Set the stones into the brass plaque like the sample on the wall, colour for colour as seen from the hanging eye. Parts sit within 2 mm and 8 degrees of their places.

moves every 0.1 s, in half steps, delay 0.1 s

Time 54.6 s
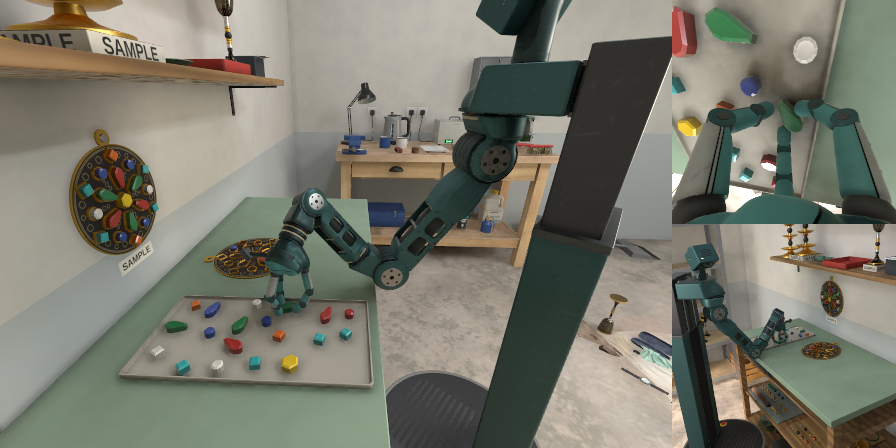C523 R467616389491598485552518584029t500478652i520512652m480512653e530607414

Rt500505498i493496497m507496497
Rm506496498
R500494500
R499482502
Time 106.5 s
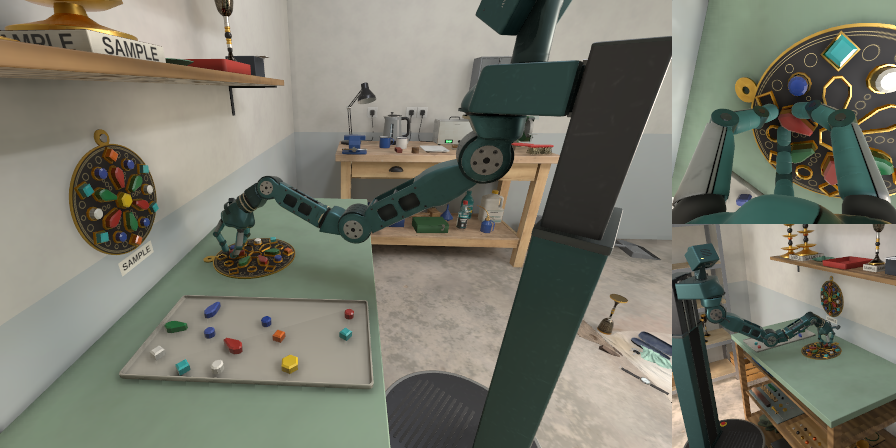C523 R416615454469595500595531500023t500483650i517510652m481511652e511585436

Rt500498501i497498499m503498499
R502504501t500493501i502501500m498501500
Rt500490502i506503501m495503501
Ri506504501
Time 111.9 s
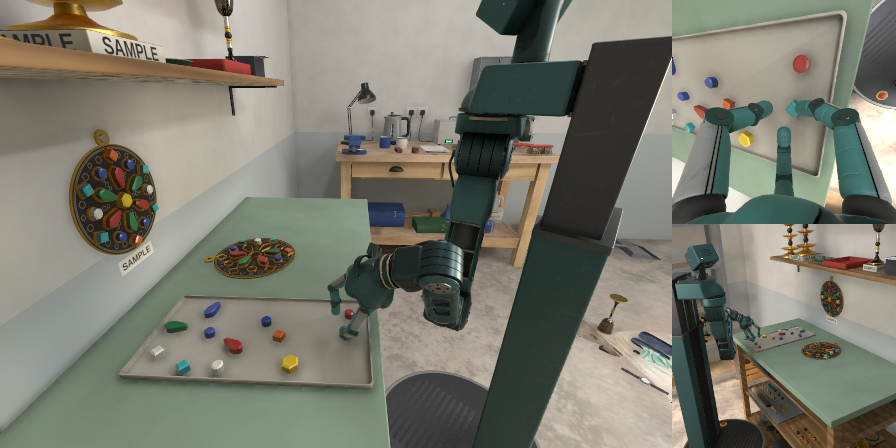C523 R501608368463590524574544449033t500476652i521512653m478512652e559613384

R498502499
hold
hold
R497506503500502500500
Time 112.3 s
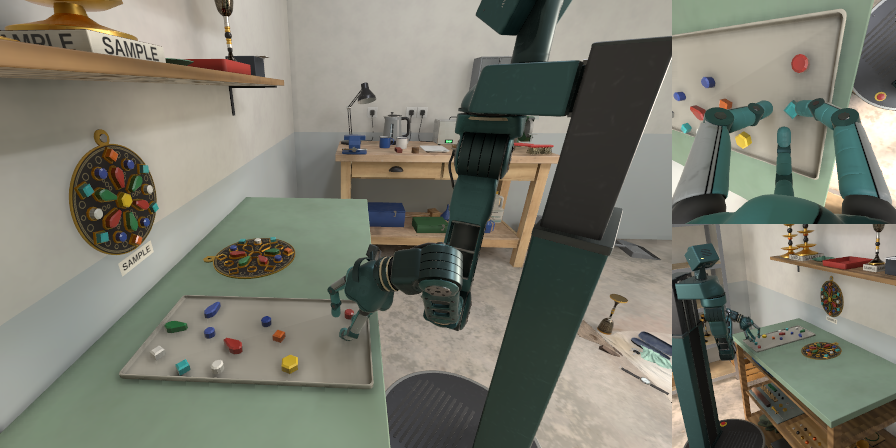C523 R501609368464590525574544449033t500476652i521512653m478512652e559613384

R492514506500504500500
R491522508500504500500
R492524506500504500500
R494520504
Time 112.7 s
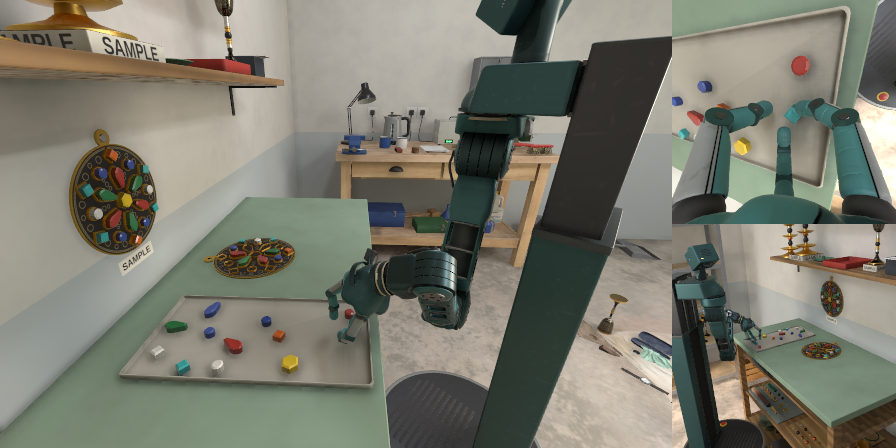C523 R500613369465590526573544448033t500476652i521512653m478512652e559614385

R499514502t500502500i497498500m502499500
R500510500t500504500i495497500m504498500
Rt500504500
Rt500504500i496498500m504498500
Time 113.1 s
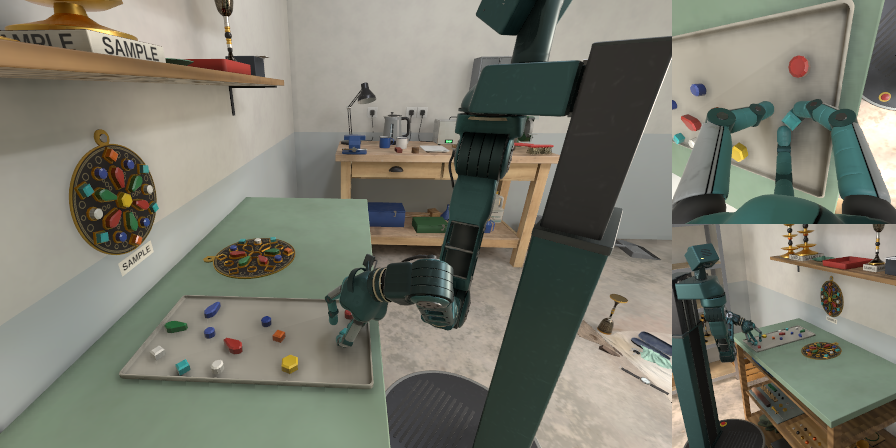C523 R500616370465590526573544447027t500478652i518510653m481511652e560615387

Rt500501500i498499499m501499500
Rt500503499i494497497m505497498
Rt500504498i493496496m506496497
Rt500505498i493496497m507496497
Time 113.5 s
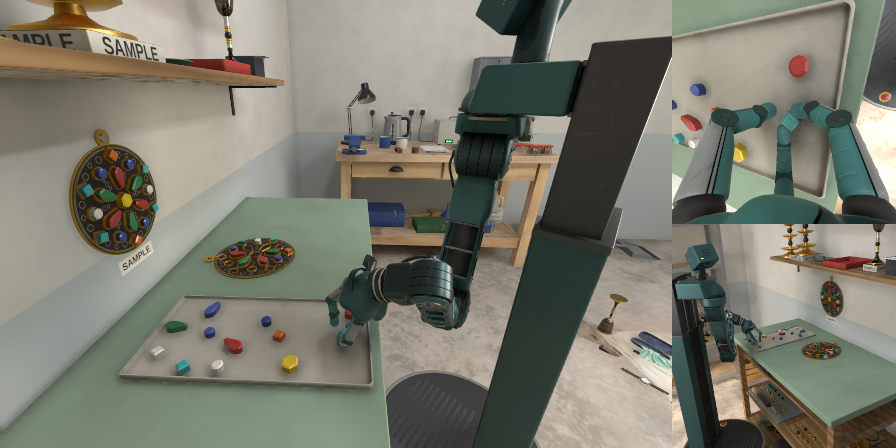C523 R499616370465590526573544447021t500481652i515509652m483510652e560615387

Rt500503499
R500494500
R499482502
R495472509500504500500
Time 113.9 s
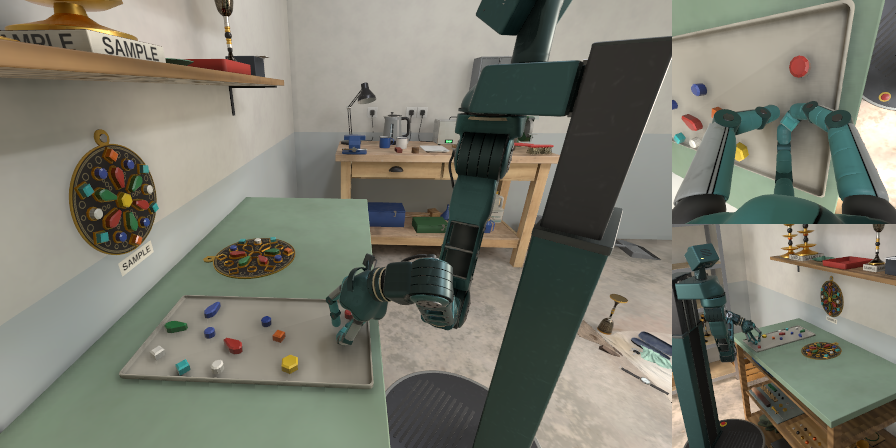C523 R499615370465590526573544447018t500485650i515508652m483510652e560615387

R484468522500510500500
R467470542500518500500
R449478563500528500500
R435490582500538500500
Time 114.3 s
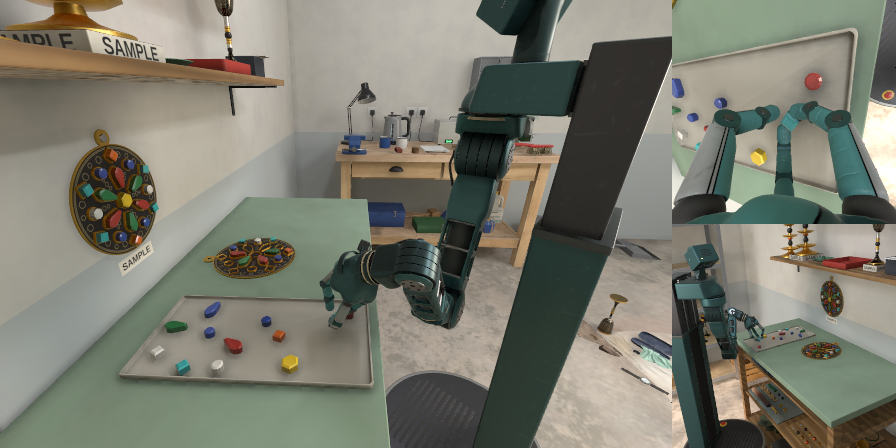C523 R495608376467590529567544440018t500485650i515508652m483510652e555612385

R427496594500544500500
R423498599500544500500
R420500600500544500500
R420500600501544503500
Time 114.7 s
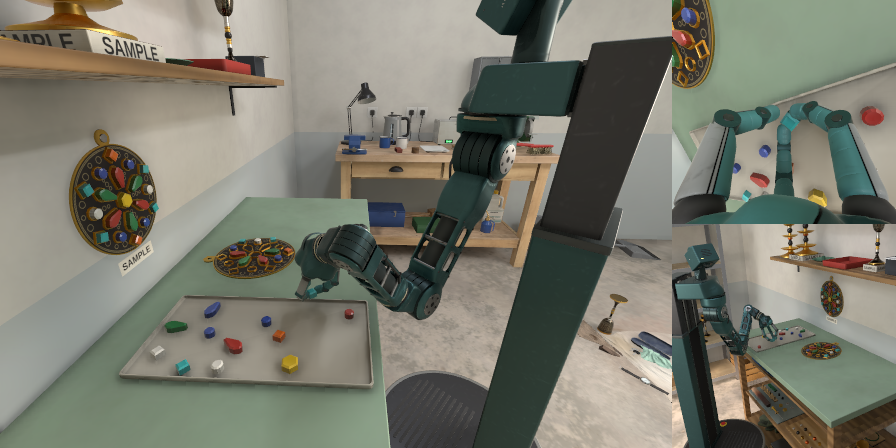C523 R479608397479590537545543422018t500485650i515508652m483510652e541608388

R420500602501546503500
R420500602501546503500
R422500601500544500500
R427500594500542500500
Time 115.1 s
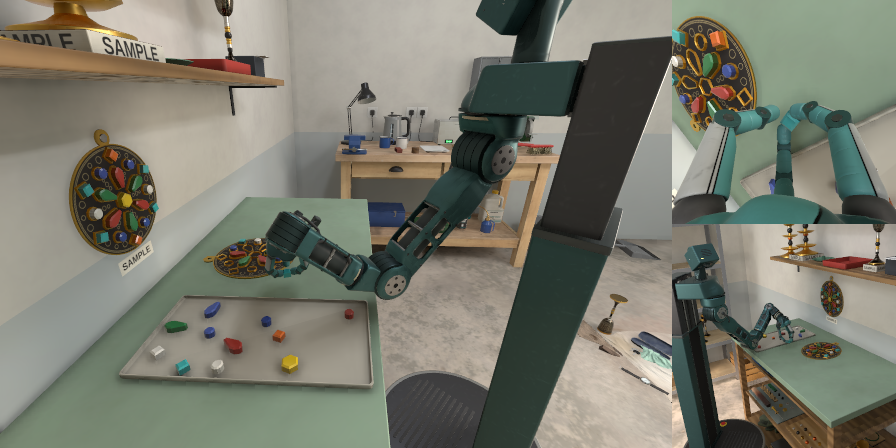C523 R462608419492590543516544411018t500485650i515508652m483510652e525600395

R434500584501536503500
R449502563501528503500
R465506541499518502500
R480510521499510502500
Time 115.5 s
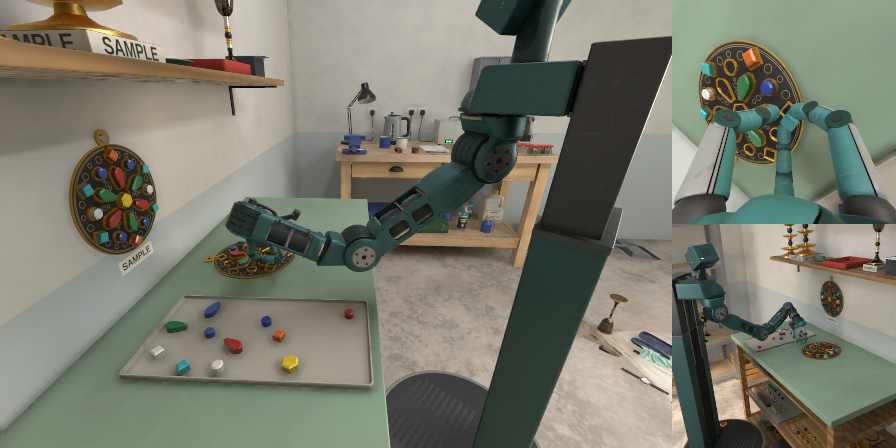C523 R450608435504590543494544410018t500485650i515508652m483510652e510587403

R493512508
R498512499
R501508498
R501504498
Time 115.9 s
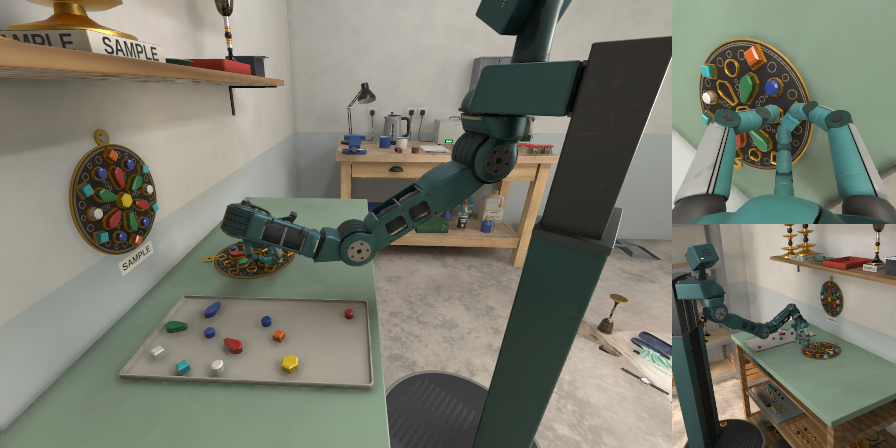C523 R449611437504590543491543410018t500485650i515508652m483510652e508584405

hold
R500500500
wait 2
R502506501500502500500
R501514503500504500500
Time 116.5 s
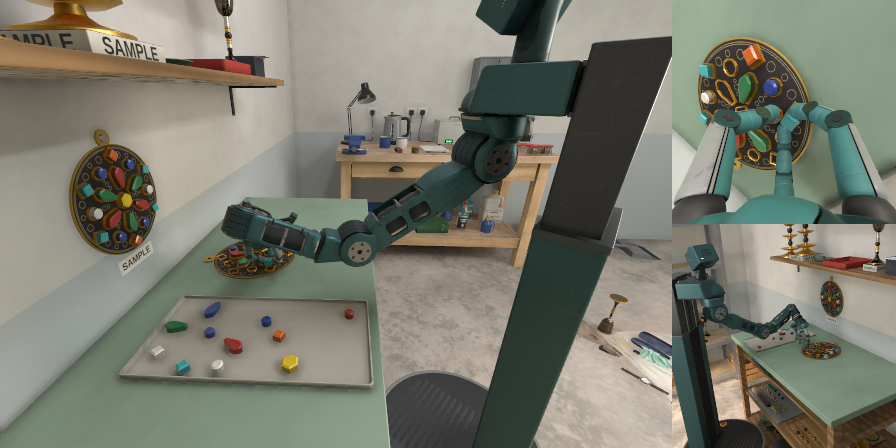C523 R449611437504590543491543410018t500485650i515508652m483510652e508584405

R501518503
R500516500
R500512500
R500508500
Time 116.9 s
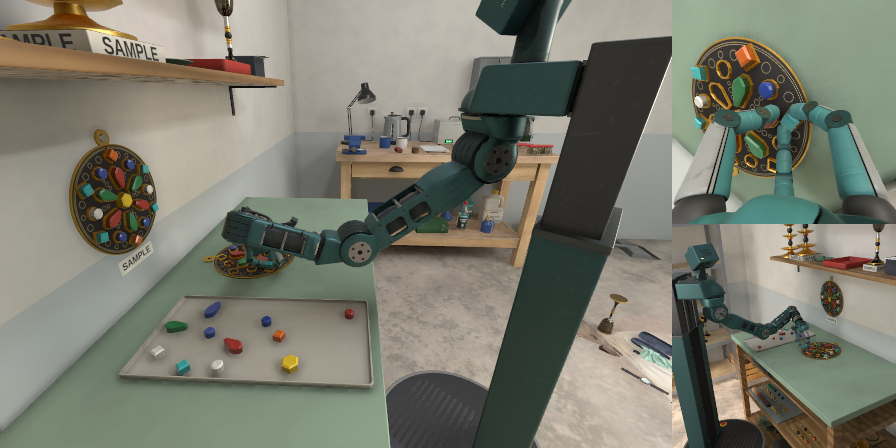C523 R449615437505590543490543410018t500485650i515508652m483510652e508584405

Rt500498500i497498498m504498498
Rt500493502i502501500m499501500
Rt500491502i506503500m496502500
Ri506504501m495503501
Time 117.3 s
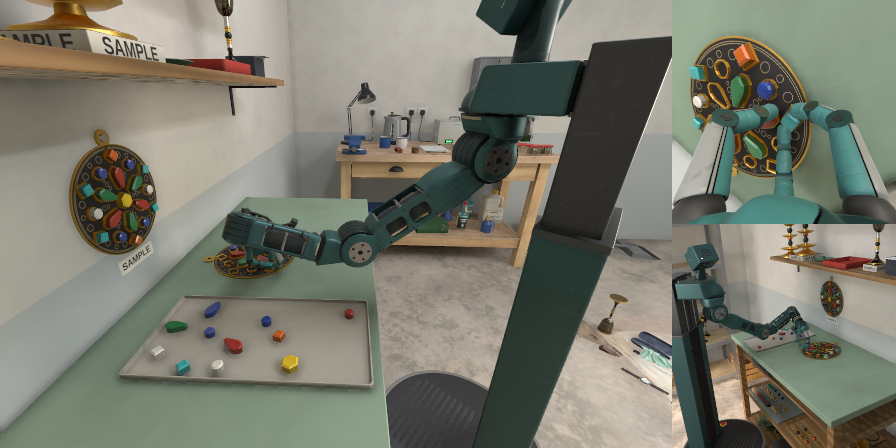C523 R449615437505590543490543411021t500481651i516509652m483510652e508585405

Ri507504501m496502501
R500500500i503502500
Rt500499500m499500500
hold
hold
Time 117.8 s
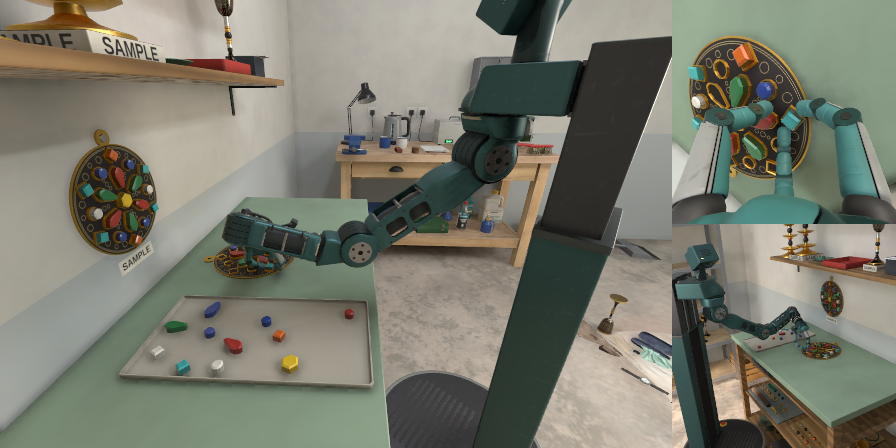C523 R449615437505590543490543410033t500475652i522513652m479512652e508585405

hold
R501486498
R502472494500496500500t500501500i499499500m501499500
R504466476494488498500t500503499i498499499m503498499
R509468453489478494500t500505498i494497498m507496497
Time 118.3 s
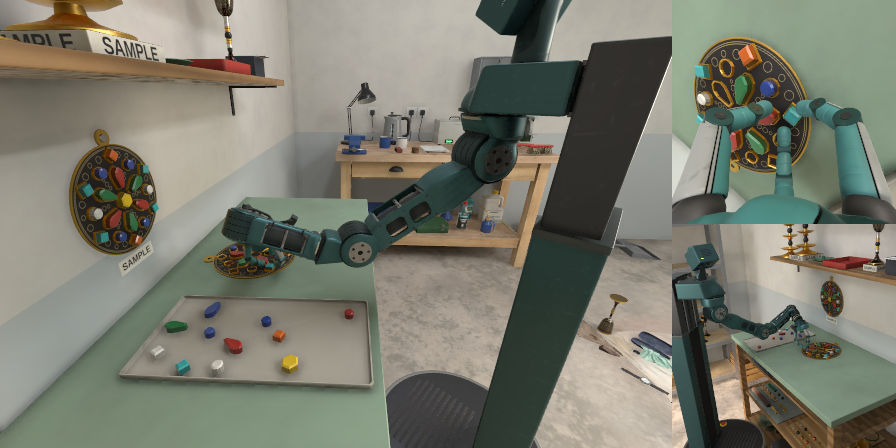C523 R449612436504590543492543410032t500476652i521512652m479512652e508585405

R513478424484464492500t500501500i500500501m501500500
R516490402480452491500t500502499i497498499m503498499
R518496388476446490500t500498502i502501502m497502502
R518500382474444489500t500498501
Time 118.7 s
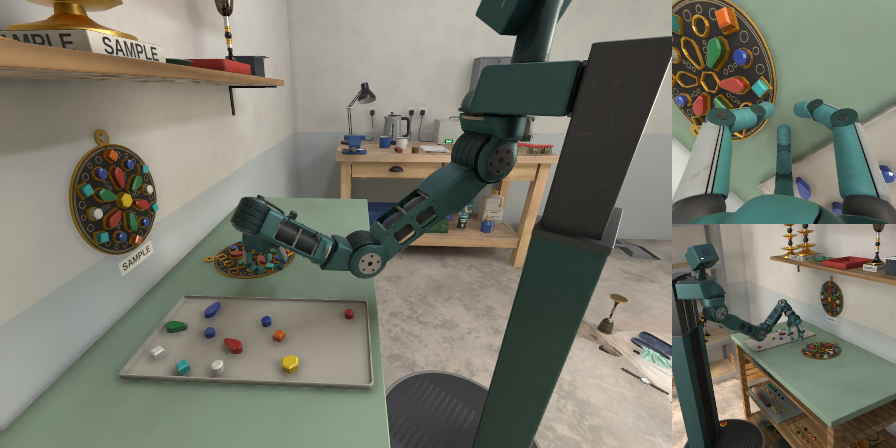C523 R452608418498595531521531407025t500479651i519511651m483510651e512588399

R519500380474442489500
R518500382474442489500
R516500394476448490500
R514502408478456491500
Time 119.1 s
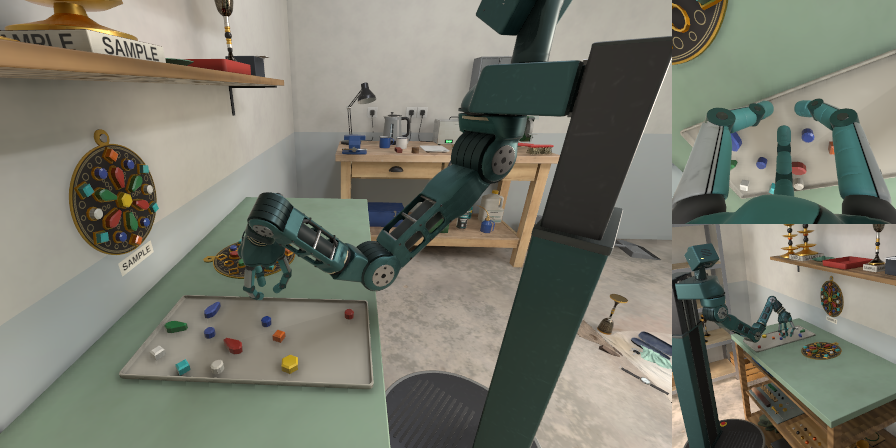C523 R456608392497599512560511421030t500477652i520512653m480511653e517591392

R510504432483468494500
R506508456489478496500
R503510480
R500510494498496499500
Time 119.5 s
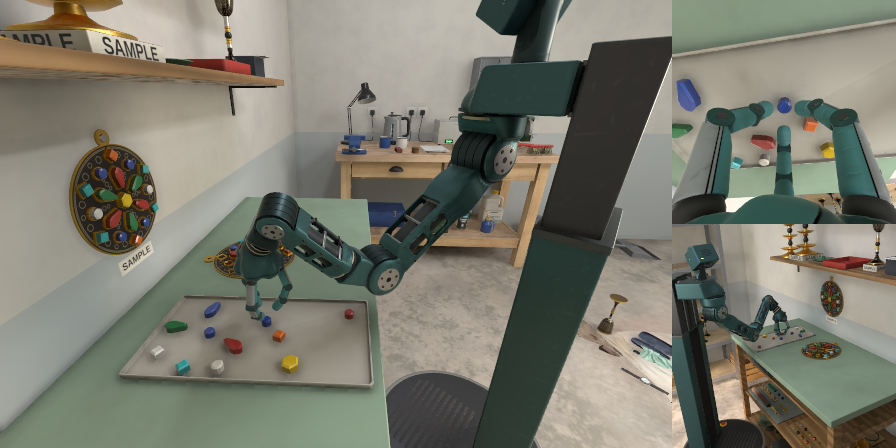C523 R458609378500600501576501435030t500477652i520512653m480511653e519592388

hold
hold
hold
R501516504497498501500
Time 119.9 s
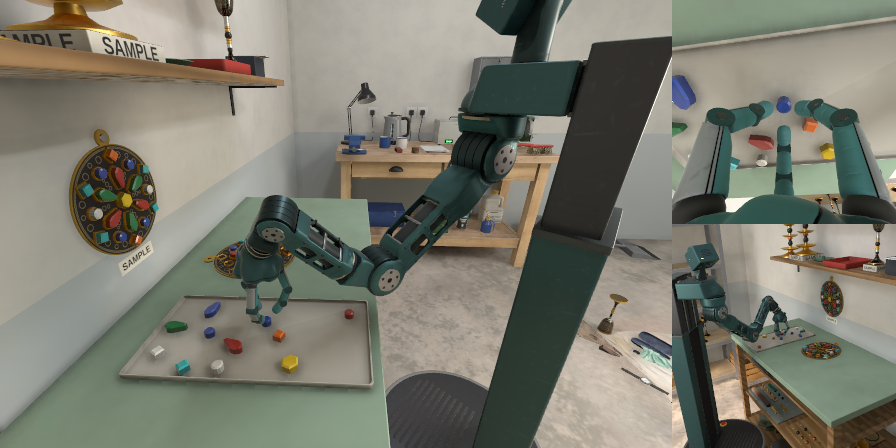C523 R458610378500600501577500436030t500477652i520512653m480511653e519592388

R500530506497494501500
R501530504
R499520502t500503500i497498500m503498500
R500512500t500505500i495497500m505497500
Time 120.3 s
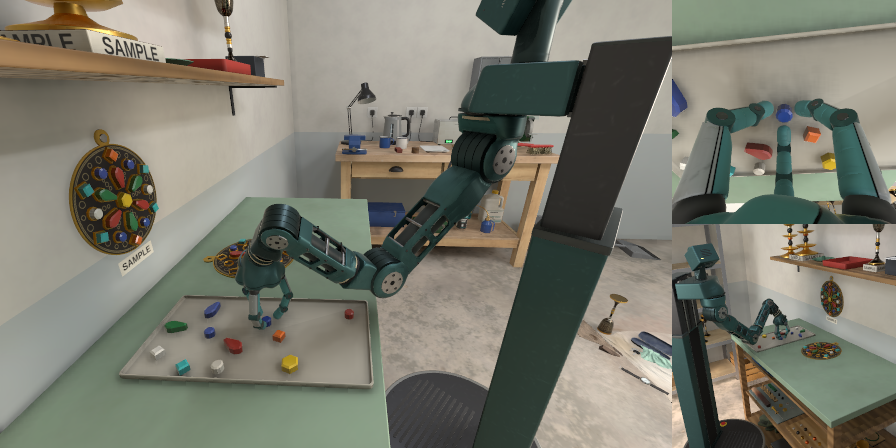C523 R458615379500600500578500438030t500477652i520512653m480511653e521595390

Rt500505500i495497500
Rt500505500i495497500m505497500
Ri498499499m502499500
Rt500503498i495497497m505497497
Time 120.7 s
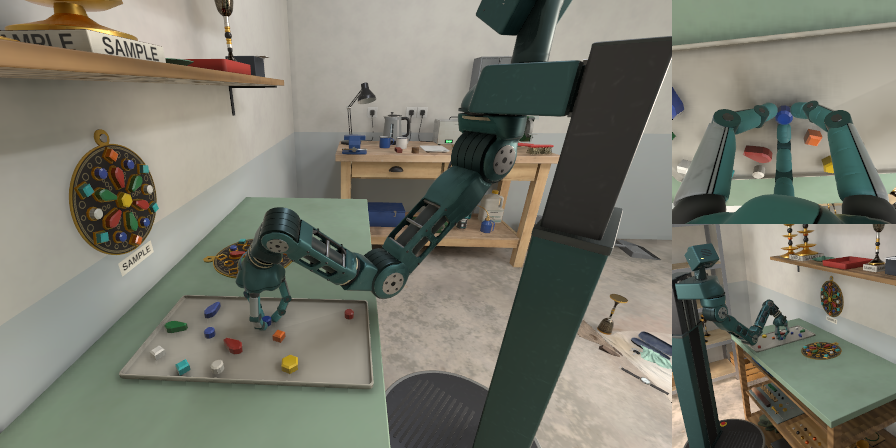C523 R458616379499600500578500438019t500482653i516509653m485509653e522596390

Rt500505497i492495495m507496495
R500498500m507496496
R499486502i493496497
R500474506500502500500
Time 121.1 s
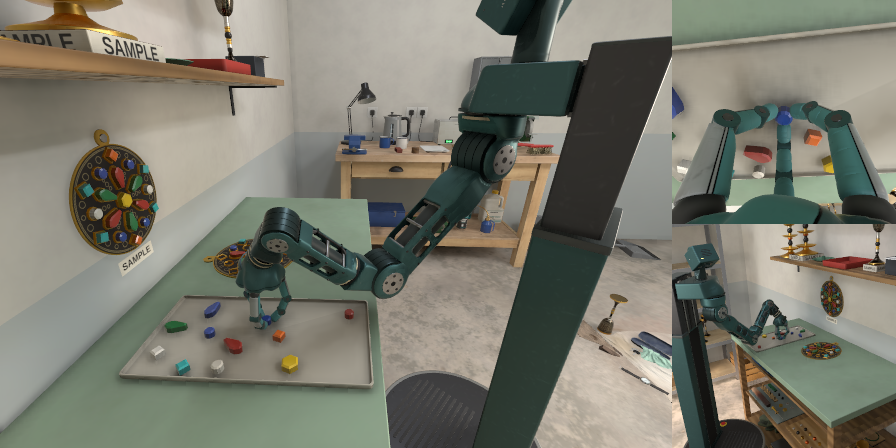C523 R458616379500600500578500438017t500483652i515508652m486508652e522596390

R498468525500504500500
R496468545500508500500
R493476578500516500500
R491484602501522498500
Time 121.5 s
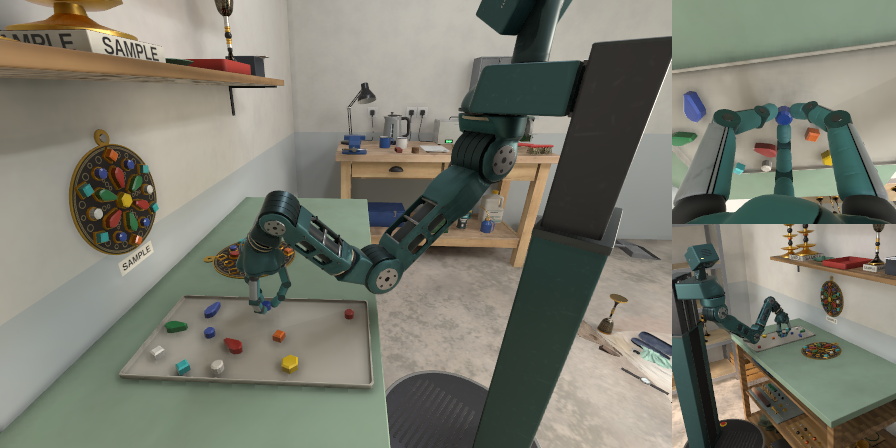C523 R457610386499600499576500435017t500483652i515508652m485508652e519594392

R489494621501524498500
R488498631500526500500
R489500633500526500500
R490500632500526500500
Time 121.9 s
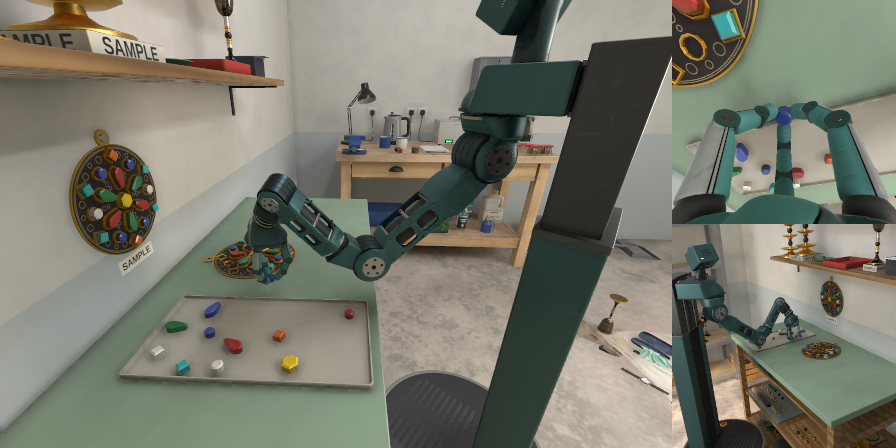C523 R455608412500600499562500422017t500483652i515508652m485508652e516593404

R490500632500526500500
R487500633502526501500
R487500633502526501500
R489500629502526501500
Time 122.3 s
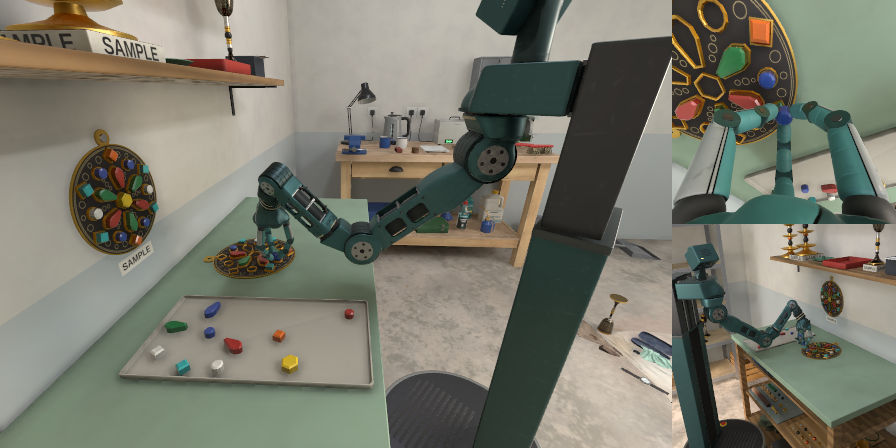C523 R452609441500600499546499411017t500483652i515508652m485508652e513591419

R491500617502524501500
R492502601502520501500
R494504574502514501500
R495508547502510501500
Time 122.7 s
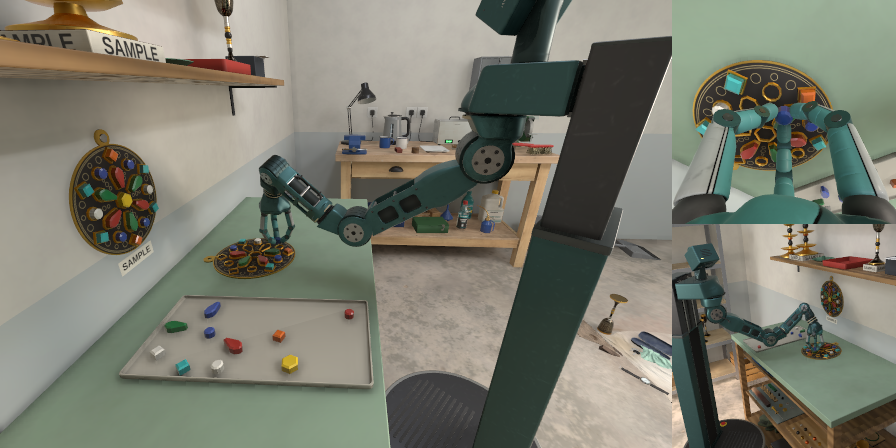C523 R450609465500600499531499405017t500483652i515508652m485508652e510586432

R497512520
R500512506
R500510500
R500504500
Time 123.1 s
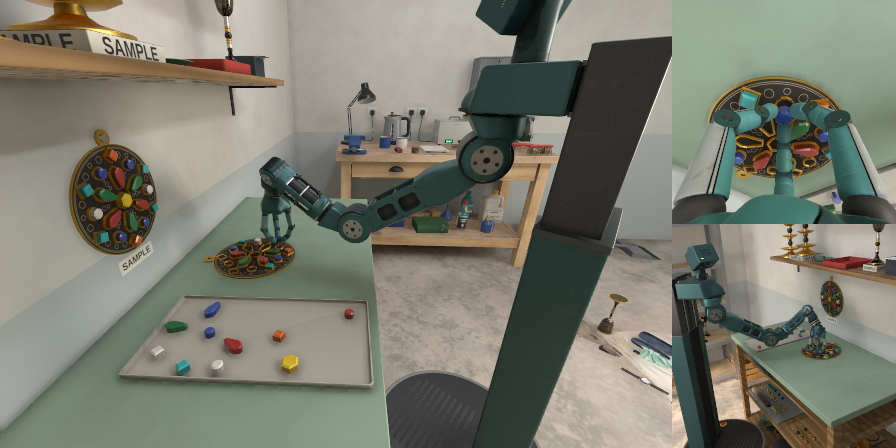C523 R450611469500600500528500404017t500483652i515508652m485508652e510584435

hold
hold
R501508498
R499516496
R499520496
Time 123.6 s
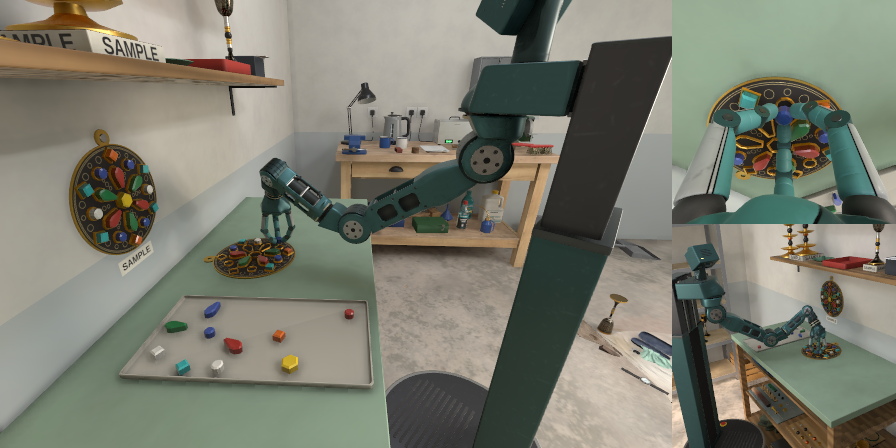C523 R450612469500600500528500404017t500483652i515508652m485508652e511585435

R501518498
R502512501
R499508502499498502500t500503499i495497498m504497498
Rt500501499i498499499m501499499
